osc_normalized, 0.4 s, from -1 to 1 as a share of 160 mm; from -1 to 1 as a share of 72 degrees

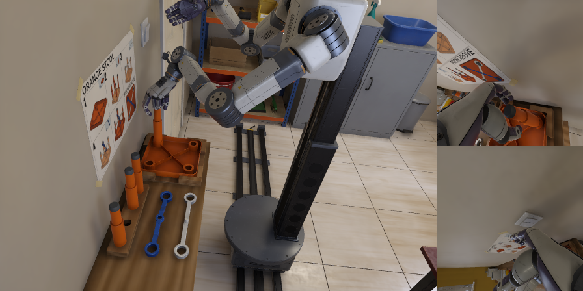R 506 -68 544, -3 99 14, 90 8 -43, 96, tips 15 -12 123, 21 106 124, 4 106 125, -13 107 122, -28 104 102. L 577 75 194, 0 0 -100, -76 -65 0, 54, tips 16 -12 124, 24 -82 125, 6 -81 125, -10 -40 65, -21 -39 59. Base. Camera 347 1073 839, -2 -78 -62, -99 -5 10

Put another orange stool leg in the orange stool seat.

[0.000, 0.000, 0.000, 0.000, 0.000, 0.000, -1.00, 0.000, 0.000, 0.000, 0.000, 0.000, 0.000, 0.000, 0.000, 0.000, 0.000, 0.000, 0.000, 0.000, 0.000, 0.000, -0.133, 0.424, 0.048, -0.072, -0.101, 0.067, -0.13, 0.000, 0.000, 0.000, 0.000, 0.000, 0.000, 0.000, 0.000, 0.000, 0.000, 0.000, 0.006, 0.000, 0.000, 0.000, 0.000, 0.000, 0.000]
